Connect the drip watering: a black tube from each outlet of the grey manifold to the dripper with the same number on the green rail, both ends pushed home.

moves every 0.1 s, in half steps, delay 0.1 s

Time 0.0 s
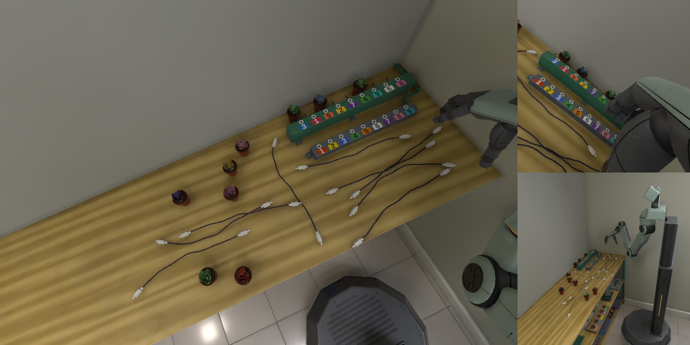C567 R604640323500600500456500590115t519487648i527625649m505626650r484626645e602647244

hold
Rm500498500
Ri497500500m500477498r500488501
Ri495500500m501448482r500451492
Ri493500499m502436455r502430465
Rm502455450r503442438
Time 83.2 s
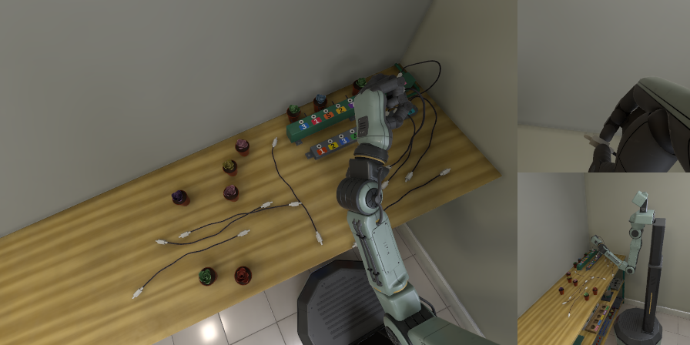C567 R568622346582500558449455573000t523541629i525565631m508554577r486551568e568674221

R521580517473500496500
R515582525473500496500
R515582534476498500500
R517576543478498501500t503524486i505476482m500500499r500501499
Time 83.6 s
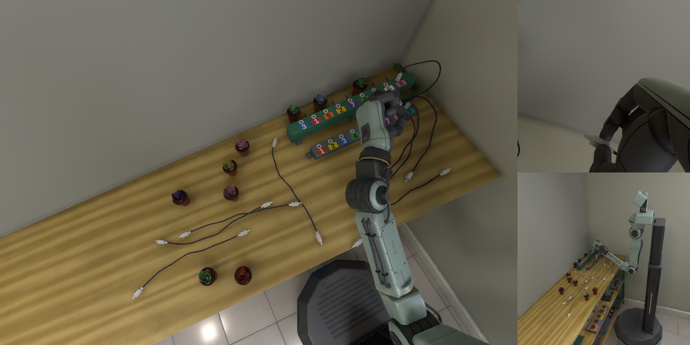C567 R574640350582508557447473580000t523541629i525565631m508554576r486551568e570674218

R519568553478500501500
R524560562479500501500
R528552571480498504500
R532544582482498505500
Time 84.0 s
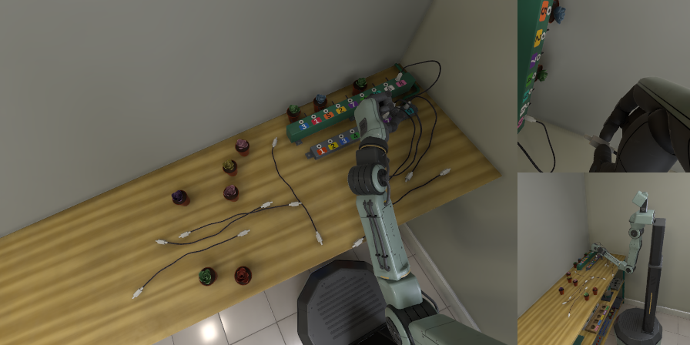C567 R578655361582517555447486584000t523541629i525565632m508554575r486552568e568673226

R535540590485500504500
R538538593487500505500
R536538592488498506500
R534540591489498504500
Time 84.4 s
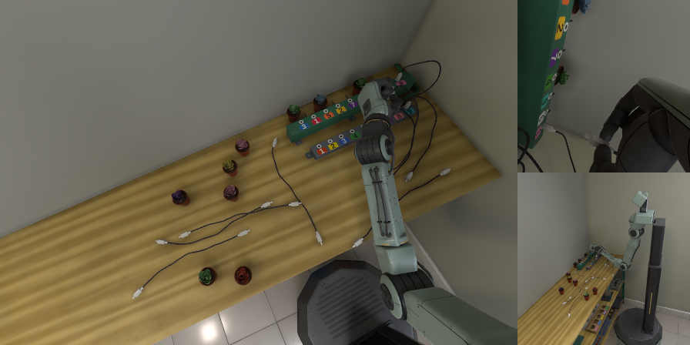C567 R586665380581526552447495585000t523541629i525565632m508554575r486552568e568670243

R533542584490498502500
R529540574492498503500
R525538565494498504500
R520534556496498503500
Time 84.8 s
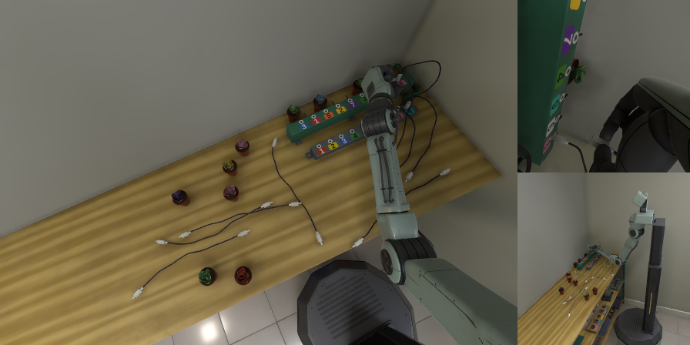C567 R593675399581531550447500585000t523541629i525565632m508554575r486552568e569663260

R516530545497498501500
R514526535
R510522527499498502500
R505518518
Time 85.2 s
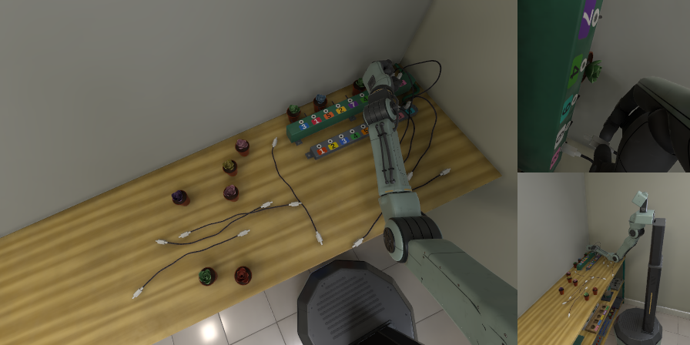C567 R598682409580533550447502585000t523541629i525565632m508554575r486552568e571657270

R502512510
hold
hold
hold
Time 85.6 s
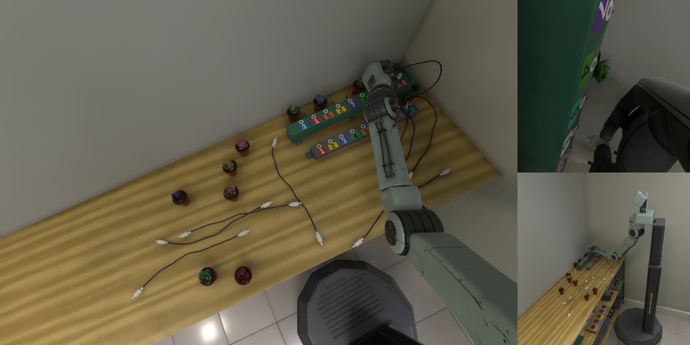C567 R598685412580533550446502584000t523541629i525565632m508554575r486552568e571655273

hold
hold
R501510503
R501520503
R502522501
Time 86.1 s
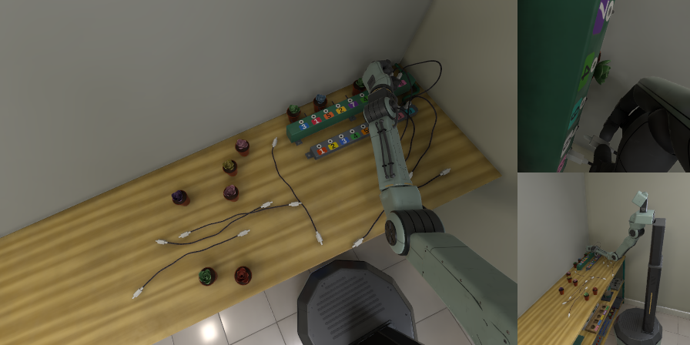C567 R598686412580533550446502584000t523541629i525565632m508554575r486552568e571655273

R500516500
R500512500
R500512500
hold
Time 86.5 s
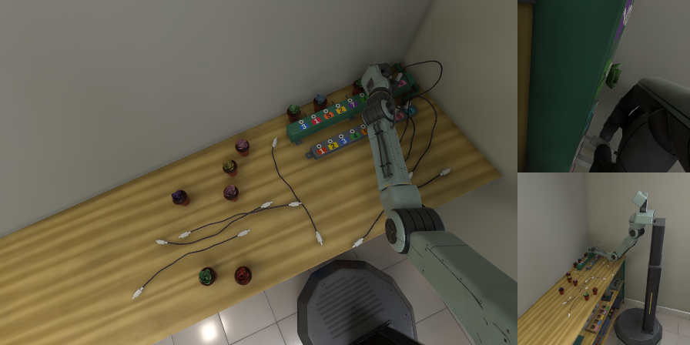C567 R599689412580533550446502584000t522541629i525565632m508554575r486552568e571654274

hold
R500514496
R498520490
R499526488
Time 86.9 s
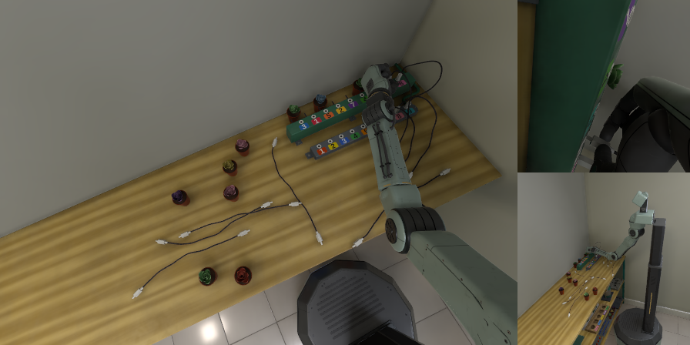C567 R599690412580533550446502584000t522541629i525565632m508554575r486552568e571654274

R499528488
R501532489i506476480
R502538490t505524485i506476482
R502542490
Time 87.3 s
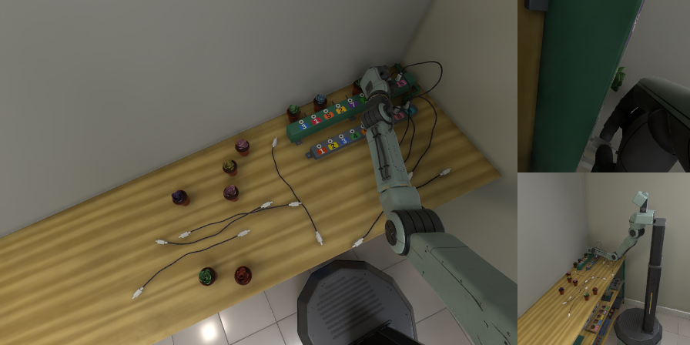C567 R598691412580532551446501584000t520542629i525566632m508554575r486552568e571654273

R505542489
R504536491
hold
R504536491
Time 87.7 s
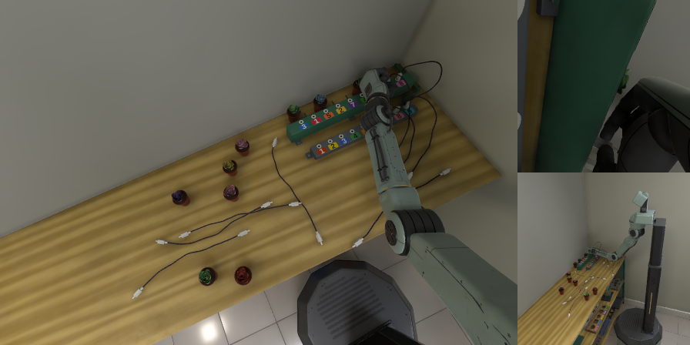C567 R598692411580532551446500584000t519542628i524567632m508554575r486552568e571654273

hold
R504534491
R503524495
R502512496
R501502498
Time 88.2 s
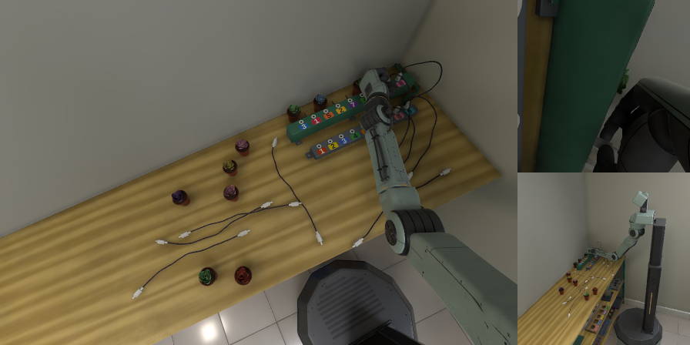C567 R598692411580533551446501584000t519542628i524566632m508554575r486552568e571654273

R500496500
R500494500
hold
hold
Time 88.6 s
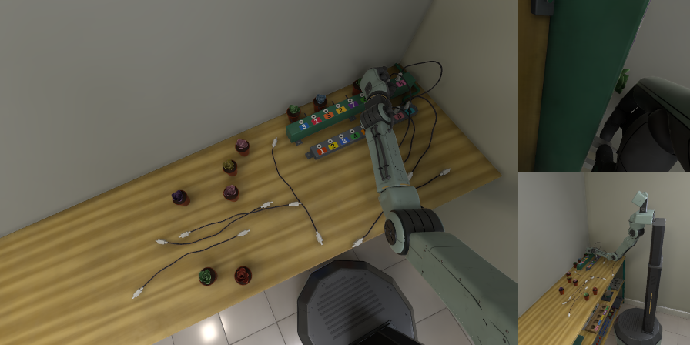C567 R598692411580533550446502584000t521542629i524566632m508554575r486552568e571655273

R500500500t503518490i504481487
R500502500t501507497i501493496
Rt500499500i500501500
hold
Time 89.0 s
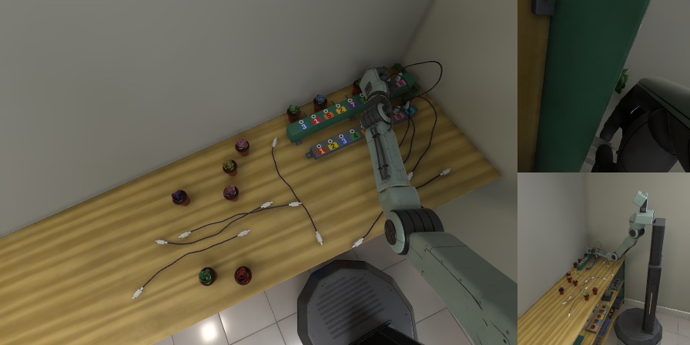C567 R598692411580533550446502584000t521542629i524566632m508554575r486552568e571655273

R502500501t500499500i500501500
R500498500t500499500i500501500
R492490494t500497500i499503500
R482482487499500502500t501493500i499509499m500499504r500498503
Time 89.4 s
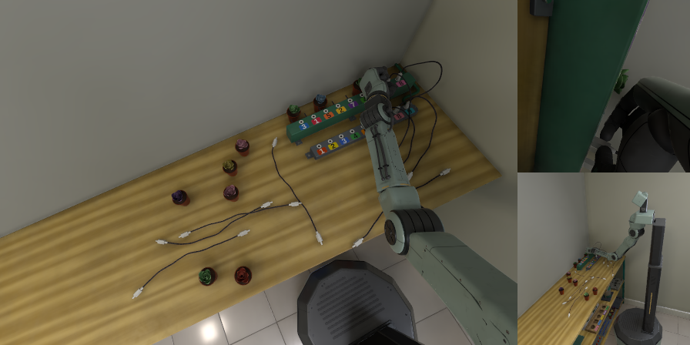C567 R598692411580533550446502584002t521540629i524568632m508554575r486552568e571655273

R474474479496500505500t501491501i499511498m500499507r500497507
R476468475492498507500t501493500m500500507r500497508
R482468472488496512500t501497500m500500507r500499507
R488468470483494516500t501501499m500500507r500500505
